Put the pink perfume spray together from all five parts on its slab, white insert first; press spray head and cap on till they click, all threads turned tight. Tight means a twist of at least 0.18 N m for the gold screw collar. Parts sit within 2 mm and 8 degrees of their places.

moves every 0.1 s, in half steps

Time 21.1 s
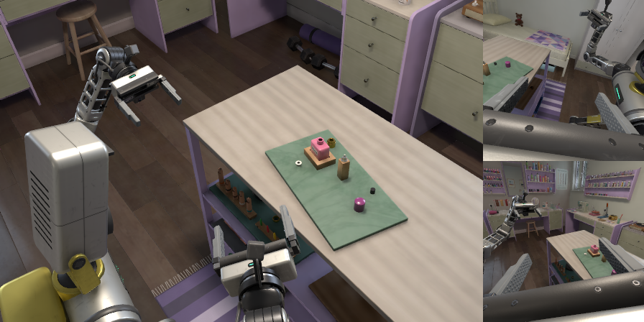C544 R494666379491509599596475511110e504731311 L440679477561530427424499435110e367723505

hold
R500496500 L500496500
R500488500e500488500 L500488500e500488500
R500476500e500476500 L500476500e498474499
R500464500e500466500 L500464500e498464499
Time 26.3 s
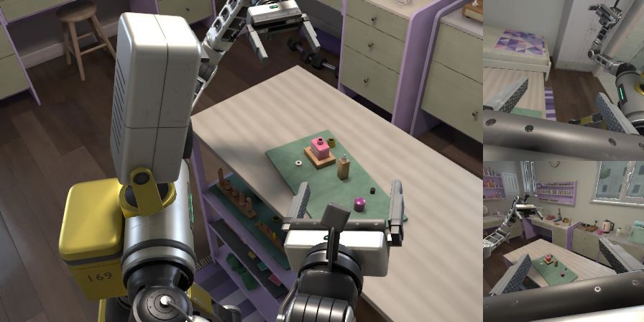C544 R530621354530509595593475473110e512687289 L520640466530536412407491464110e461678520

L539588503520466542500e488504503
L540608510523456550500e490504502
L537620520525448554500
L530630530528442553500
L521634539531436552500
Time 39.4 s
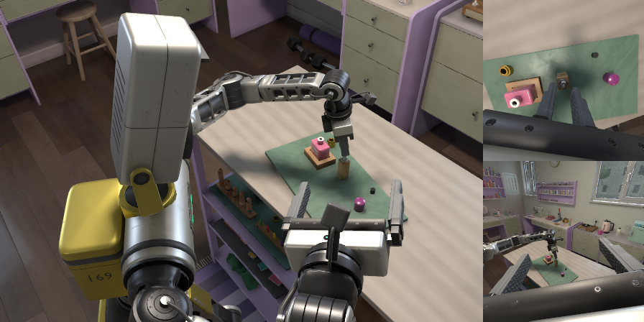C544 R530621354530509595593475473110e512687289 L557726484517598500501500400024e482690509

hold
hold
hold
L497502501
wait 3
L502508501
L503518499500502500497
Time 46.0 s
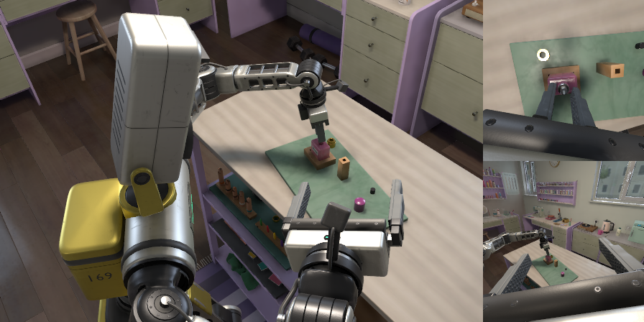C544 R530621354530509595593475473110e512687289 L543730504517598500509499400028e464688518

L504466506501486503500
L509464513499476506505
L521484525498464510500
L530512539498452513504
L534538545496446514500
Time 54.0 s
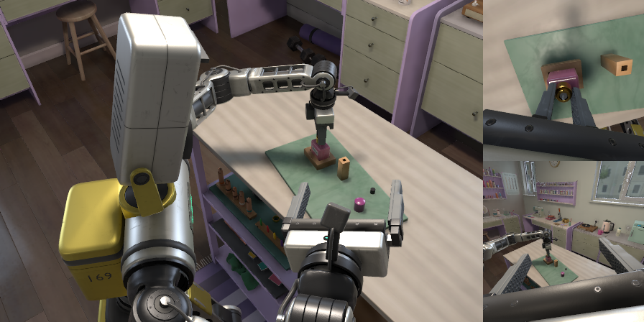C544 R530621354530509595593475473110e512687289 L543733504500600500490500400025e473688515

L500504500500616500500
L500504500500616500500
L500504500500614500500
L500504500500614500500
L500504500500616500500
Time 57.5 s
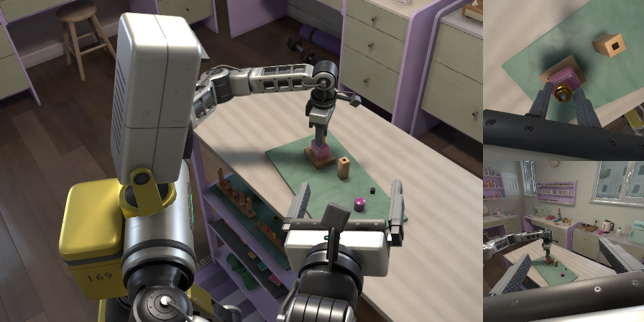C544 R530621354530509595593475473110e512687289 L544733504500600500473500404036e473688515

L499500502500386500500
L500502500500386500500
L500500500502386501500
L500500500502386501500e500498500
L500500500500386500500
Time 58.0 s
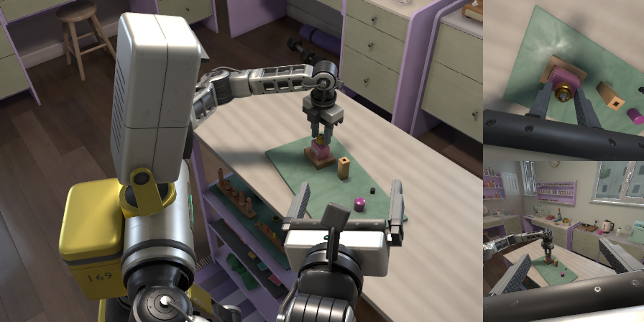C544 R530621354530509595593475473110e512687289 L543733504500600500571500429036e473689514

L500500500500388500500
L500500500500388500500
L500500500500386500500
L498500499500386500500
L498500499500386500500
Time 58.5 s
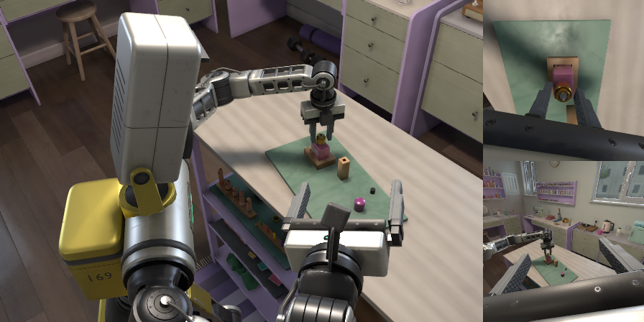C544 R530621354530509595593475473110e512687289 L543733504500600500596500527036e473690514

L500500500500390500500
L500500500500406500500
L500500500500426500492
L501500498500458500500
L501500498500486500492
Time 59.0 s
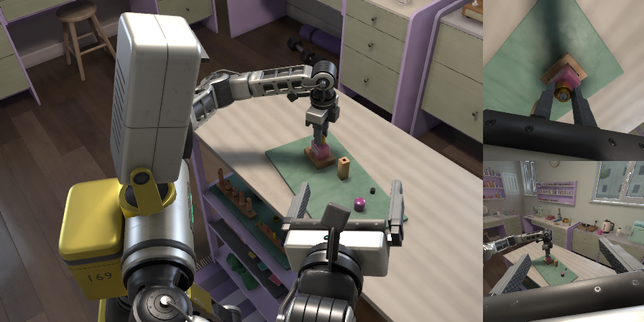C544 R530621354530509595593475473110e512687289 L543733504500600500552500585028e473692514

L500500500
L500500500500506500492
L500500500500528500500
L500500500500556500492
L500500500500584500500
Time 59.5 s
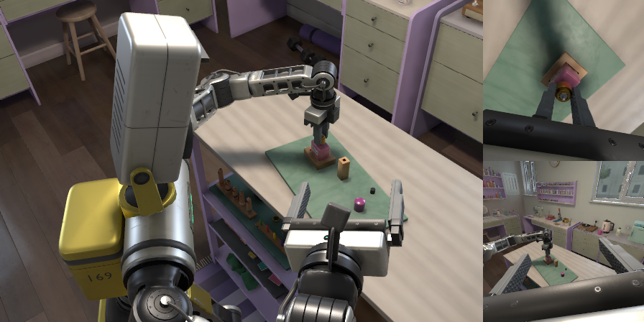C544 R530621354530509595593475473110e512687289 L543733504500600500568500573025e473691514

L500500500500604500500
L500502500500612500500
L500502500500614500500
L500502500500614500500
L500502500500614500500
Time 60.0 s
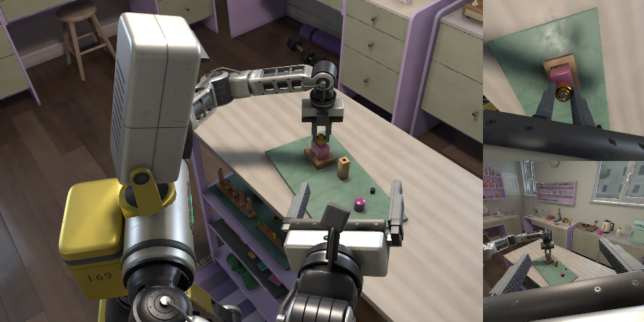C544 R530621354530509595593475473110e512687289 L543733504500600500598500481025e473690514

L500502500500614500500
L502502501500614500500
L502502501500614500500
L500502500500614500500
L500502500500612500500
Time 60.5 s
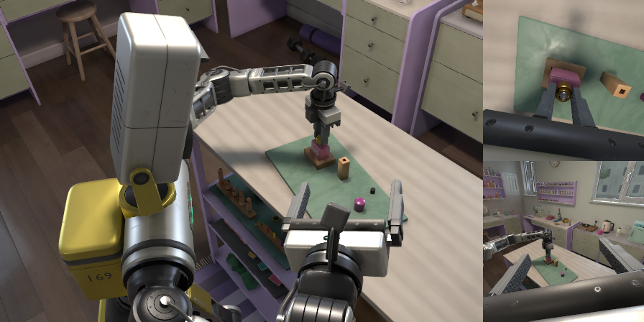C544 R530621354530509595593475473110e512687289 L543733504500600500531500405025e473689515

L500502500500612500500
L500502500500614500500
L500502500500614500500
L500502500500614500500
L500502500500614500500
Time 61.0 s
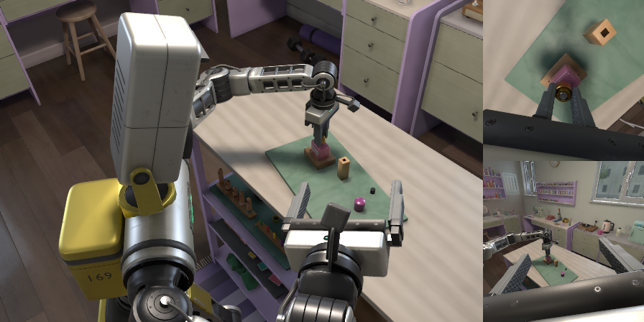C544 R530621354530509595593475473110e512687289 L543733504500600500433500426025e473688515

L500502500500614500500
L500502500500614500500
L500502500500614500500
L500502500500614500500
L500502500500614500500
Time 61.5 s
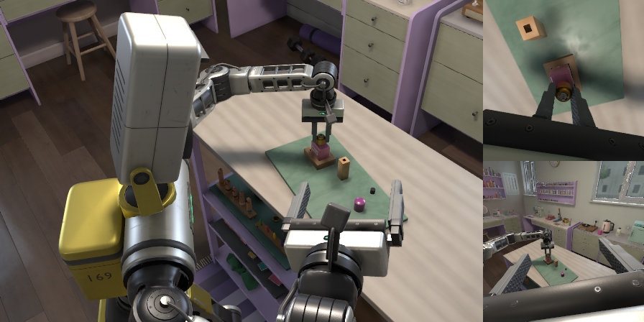C544 R530621354530509595593475473110e512687289 L543733504500600500403500522025e473687515

L500502500500614500500
L500502500500614500500
L500502500500610500500
L500502500500594500500
L500502500500574500500
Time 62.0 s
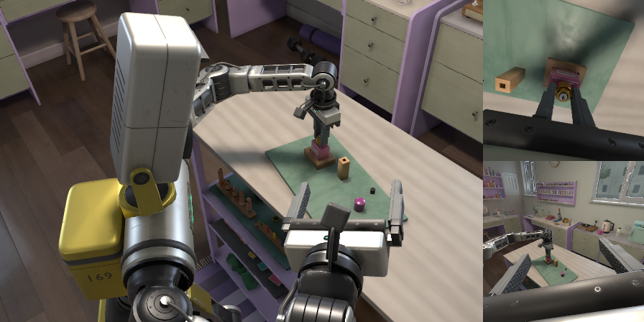C544 R530621354530509595593475473110e512687289 L543734504500600500466500594025e473686515

L500502500500542500500
hold
hold
L500502500500500500511
hold
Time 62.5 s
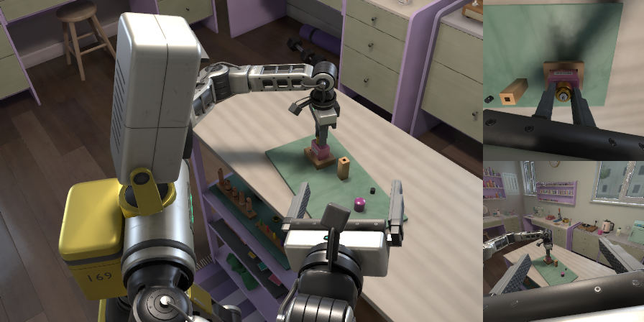C544 R530621354530509595593475473110e512687289 L543734504500600500485500599036e472686515

L500500500
hold
L500498500500494500500
L500498500500472500500
L500500500498444499500
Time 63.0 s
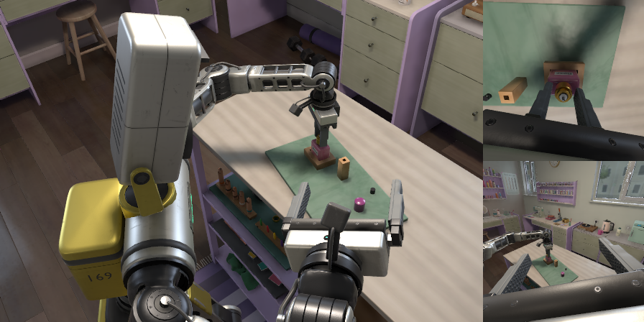C544 R530621354530509595593475473110e512687289 L543733504500600500476500597036e472686515

L500500500500416500500
L500500500500396500500
L500500500500390500500e502494501
L500500500500388500500
L502500501500386500500
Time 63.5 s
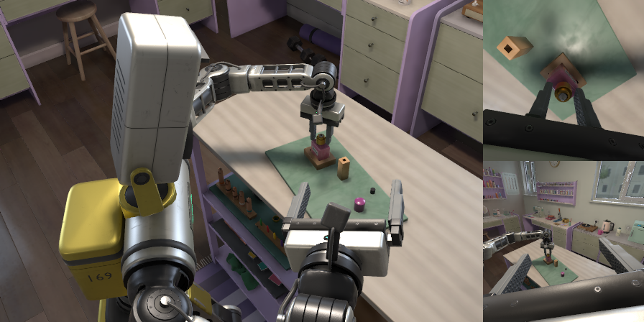C544 R530621354530509595593475473110e512687289 L543734504500600500408500540036e472686515

L500500500500386500500
L500500500500388500500
L500500500500388500500
L500500500500388500500
L500500500500388500500
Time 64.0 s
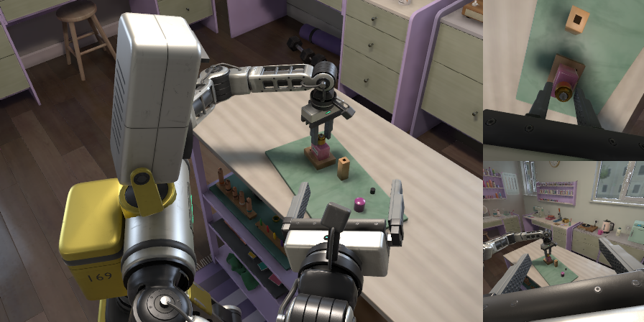C544 R530621354530509595593475473110e512687289 L543734504500600500414500449036e473687515

L500500500500386500500
L500500500500386500500
L500500500500388500500
L500500500500388500500
L500500500500388500500
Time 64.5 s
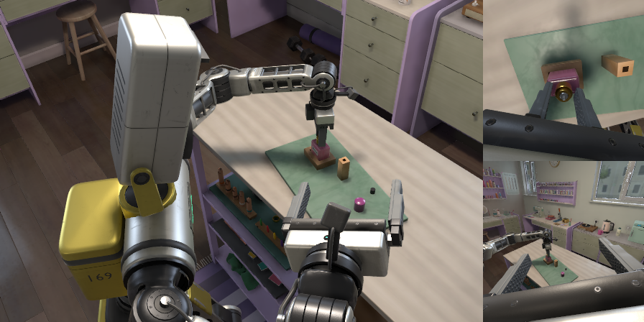C544 R530621354530509595593475473110e512687289 L543733504500600500512500401036e473688515

L500500500500386500500
L500502500500386500500
L500500500500388500500
L500500500500388500500
L500500500500388500500
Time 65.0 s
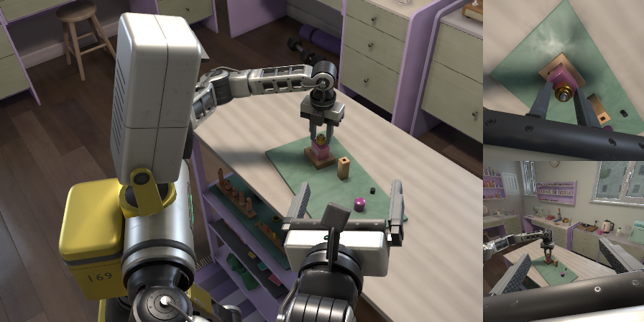C544 R530621354530509595593475473110e512687289 L543734504500600500592500461036e473690515

L500500500499388502500
L500500500499390502500
L500500500500404500500
L500500500500426500492
L500500500500460500500
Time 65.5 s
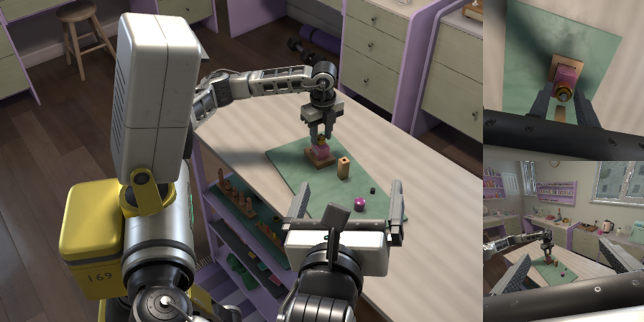C544 R530621354530509595593475473110e512687289 L543734504500600500587500549028e473691514

L500500500500486500492
hold
L500500500500506500492
L500500500500528500500
L500500500500556500492
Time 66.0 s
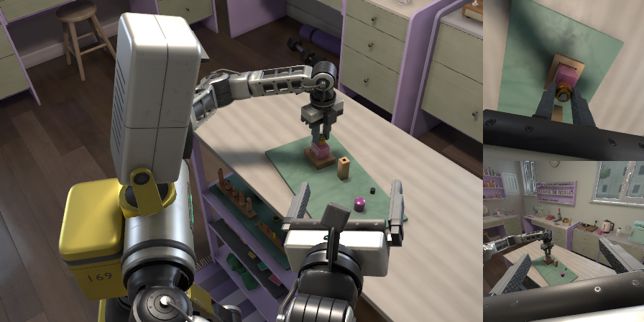C544 R530621354530509595593475473110e512687289 L543734504500600500588500547025e473691514

L500500500500584500500
L500500500500604500500
L500500500502612501500
L500500500502612501500
L500500500500612500500
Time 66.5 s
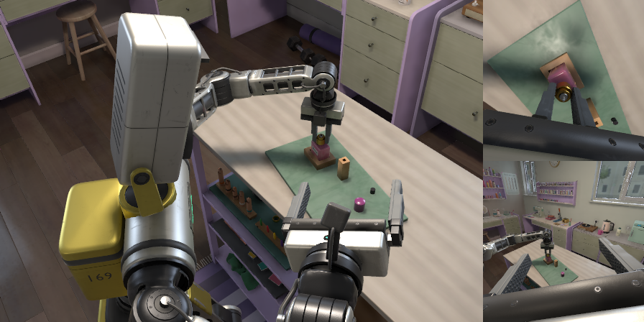C544 R530621354530509595593475473110e512687289 L543734504500600500591500458025e473690514

L500500500500612500500
L500500500500614500500
L500500500500614500500
L500502500500612500500
L500502500500612500500
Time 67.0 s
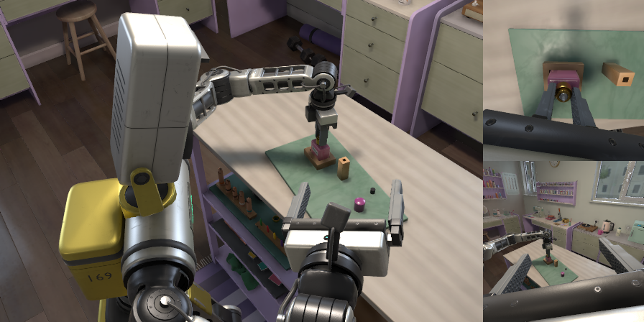C544 R530621354530509595593475473110e512687289 L543734504500600500509500400025e473689515

L500502500500614500500
L500502500500614500500
L500502500500612500500
L500502500498612499500
L502502501499614497500
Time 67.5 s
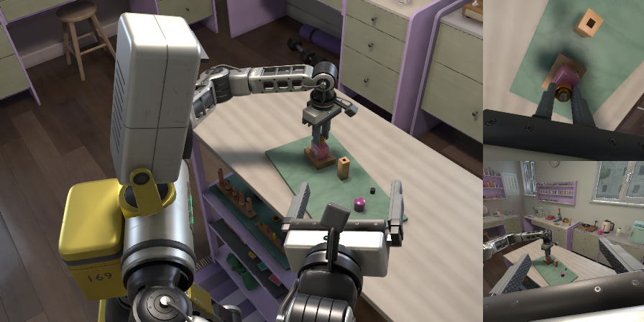C544 R530621354530509595593475473110e512687289 L543734504500600500419500442025e473688515

L503502499500616500500
L502502501500616500500
L502502501500618500500
L501502503501616498500
L502502501501618498500
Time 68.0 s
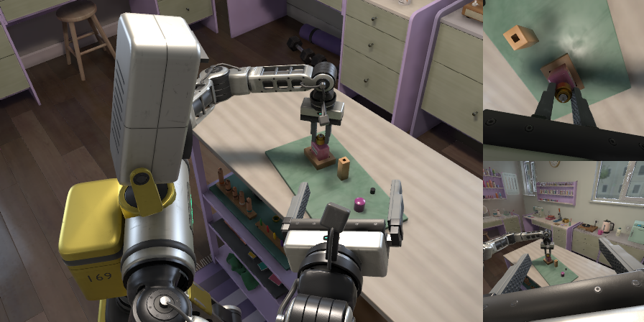C544 R530621354530509595593475473110e512687289 L543734504500600500409500541026e472687515

L502502501500618500500
L502502501500614500500
L501502498500600500500
L501500498500578500500
L501500498500546500500
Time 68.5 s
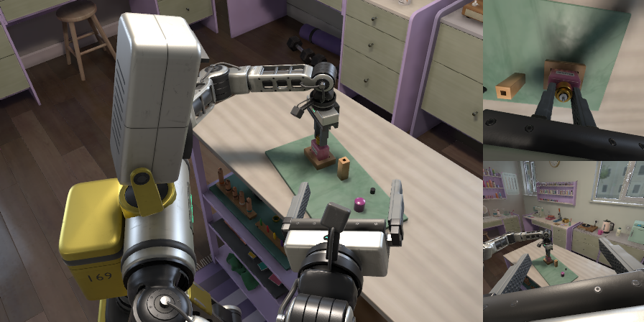C544 R530621354530509595593475473110e512687289 L543734504500600500476500597026e472686515

hold
hold
hold
L500500500500504500500
L500500500500504500515
hold
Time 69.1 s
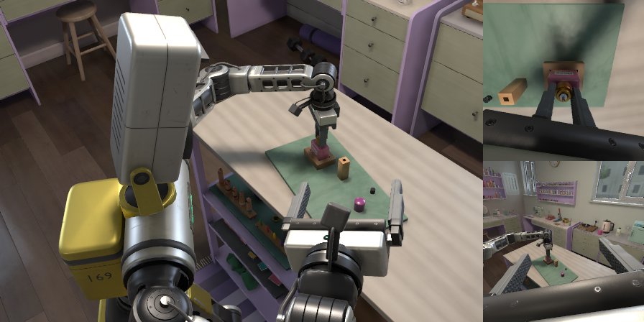C544 R530621354530509595593475473110e512687289 L543734504500600500483500599038e472686515

hold
hold
L500494500500498500500
L500484500499492502500
L504470497498476504500
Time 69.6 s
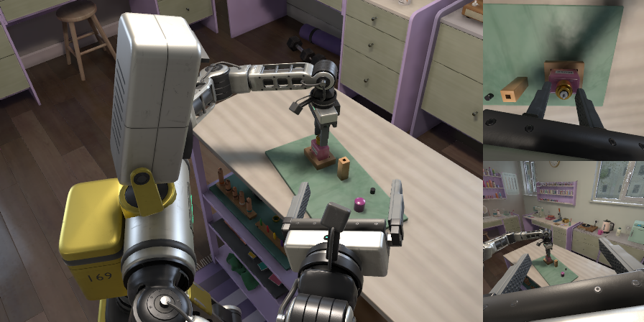C544 R530621354530509595593475473110e512687289 L543732504499600500479500598040e473686515

L509454491497454505500e519482493
L516454481497432505497
L523470469497416507500
L529490463494406508500
L533502458492402507500
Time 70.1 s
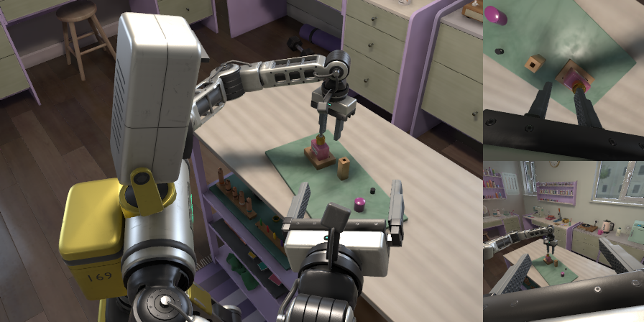C544 R530621354530509595593475473110e512687289 L549724497495600493420500560037e481684511

L536510457490402506497
L537516455489402504500
L537518455490402502500
L535520454489402499500
L535520454490402498500
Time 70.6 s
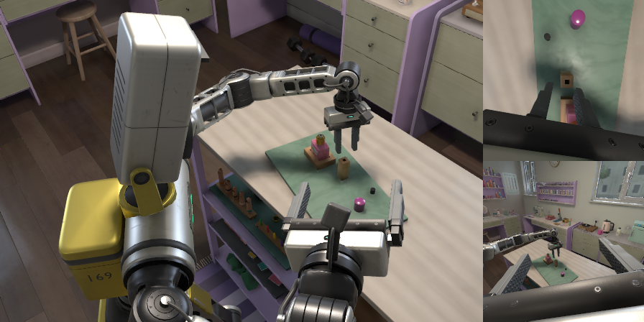C544 R530621354530509595593475473110e512687289 L559729485505598483404500473034e487687507

L537518455491402496500
L537518455492402494496
L535520454493402492500
L534522456494402490500
L533526458494402490500
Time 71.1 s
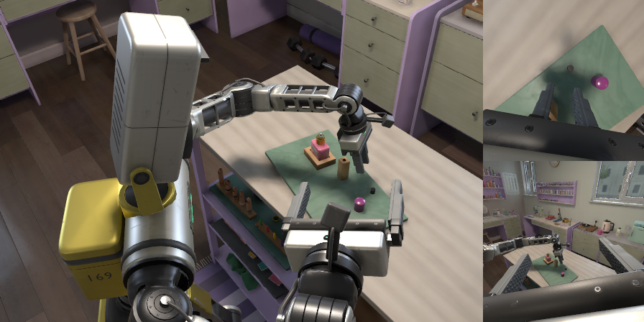C544 R530621354530509595593475473110e512687289 L569734473526596490462501407030e488693504

L530534464495406491497
L525544470498410490500
L517542479500426491500
L507534490501452494500
L500520500501476498500
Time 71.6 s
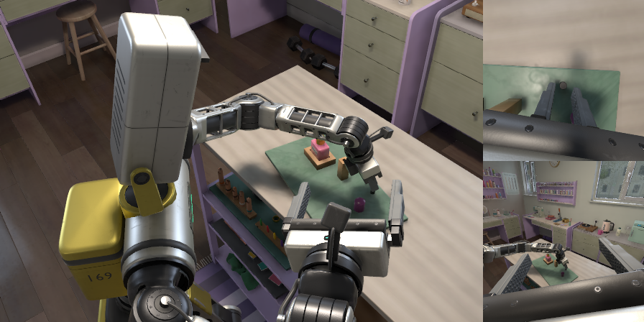C544 R530621354530509595593475473110e512687289 L574743467533594508523500403027e493699498

L499510502500492500500
hold
L500500500
hold
L502502501
L504508500
L507516499500500500496
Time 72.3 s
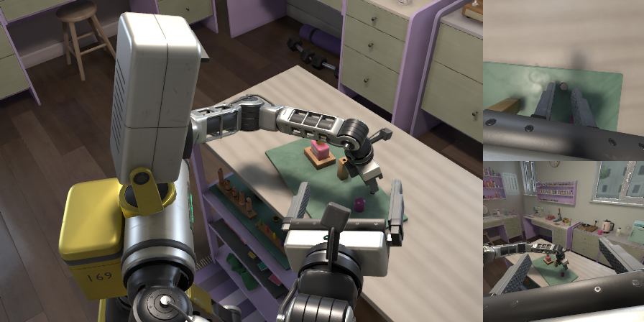C544 R530621354530509595593475473110e512687289 L574745467533594509526500404027e493700497

L506522501
L504522500
L501518498
L500512500
L500506500
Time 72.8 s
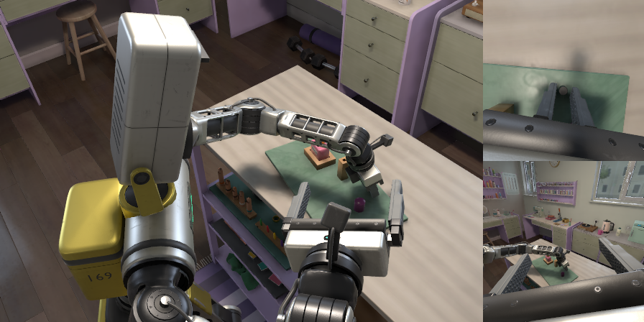C544 R530621354530509595593475473110e512687289 L575750467533594509527500404023e493702496

L500502500
L500500500500500500477
hold
hold
hold
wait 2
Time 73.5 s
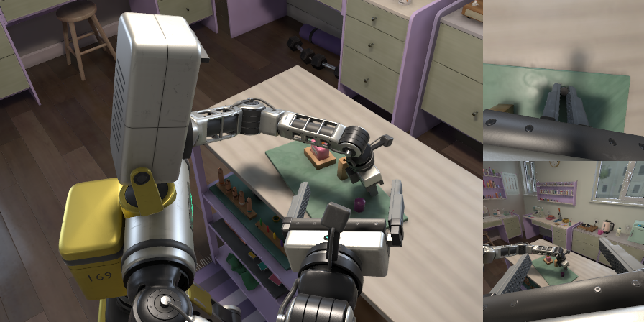C544 R530621354530509595593475473110e512687289 L575750467533594509526500404012e493702496

L500490500
L500476500
L496456505
L487440514
L469432532
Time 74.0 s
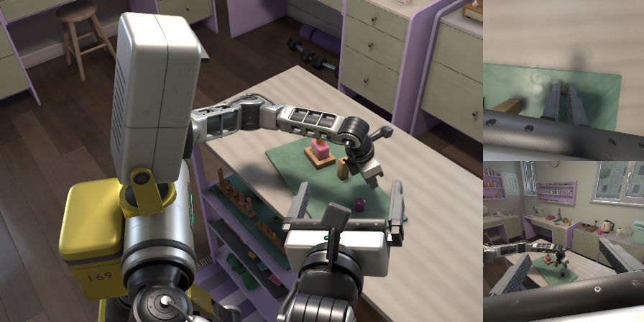C544 R530621354530509595593475473110e512687289 L574742469533594509527500404012e493699498

L452434550
L441446563
L436456569
L433462572
L434464570
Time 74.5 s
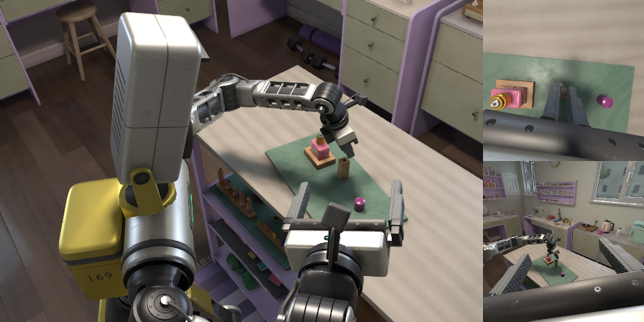C544 R530621354530509595593475473110e512687289 L560728483533594509526500404012e477691512

L442470561
L452474550
L466482535
L479488521
L490496511
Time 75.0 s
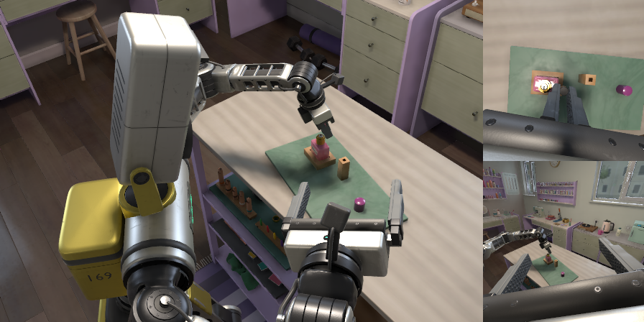C544 R530621354530509595593475473110e512687289 L546721497533594509527500404012e463686519

hold
hold
hold
L498502508
L493506519
L488510530
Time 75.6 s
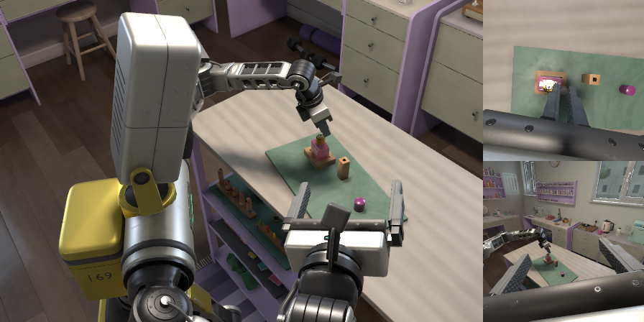C544 R530621354530509595593475473110e512687289 L546721498533594509526500404012e461685519

L489512532
L491514524
L495514511
L498508504
hold
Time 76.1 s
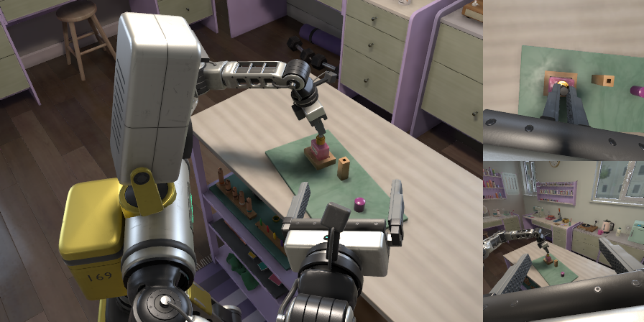C544 R530621354530509595593475473110e512687289 L543725504533594509526500404012e457684520

hold
hold
L500502500499500502500
L500506500
L500510500
L500516500
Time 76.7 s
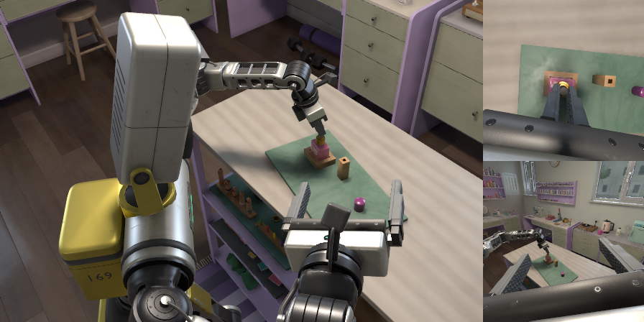C544 R530621354530509595593475473110e512687289 L543726504532594509526500404012e457685520

L498522499499500502500
L498530499
L500526500
L500524500
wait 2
L500522500
L500526500
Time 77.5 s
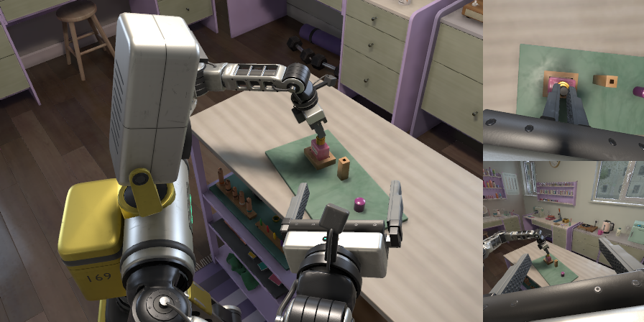C544 R529621354530509595593475473110e512687289 L543727504533594509527500404012e457685520

L500536500
L500544500497500505500
L500546500
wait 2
L500550500498502510500
L500554500
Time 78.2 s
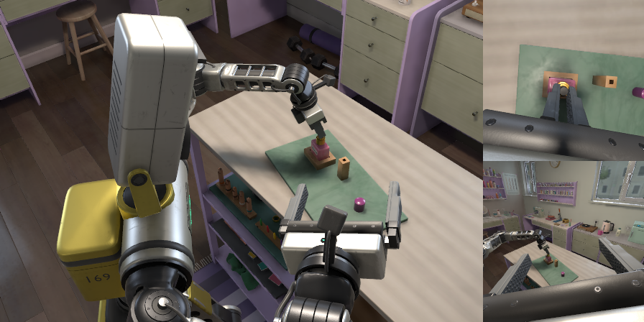C544 R529621354530509595593475473110e512687289 L543727504534594509527499404012e456685520

hold
L500554500498500510500
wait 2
L500532500499500506500
L500512500500500504500
L500500500501502503500
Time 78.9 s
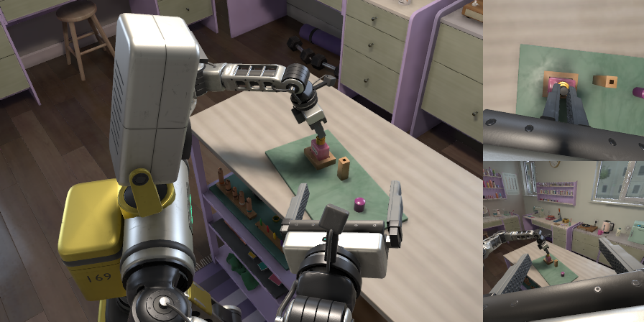C544 R530621354530509595593475473110e512687289 L543727504533594509527500404012e457685520

L500492500
L500490500
hold
hold
hold
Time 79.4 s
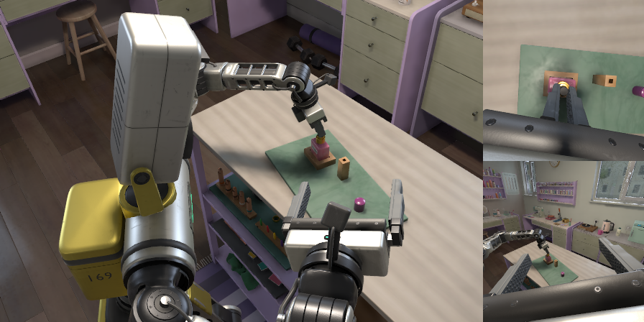C544 R530621354530509595593475473110e512687289 L543726504533594509526500404012e457685520

L500504500
L500508500500500500514
L500506500
hold
L500502500
L500500500
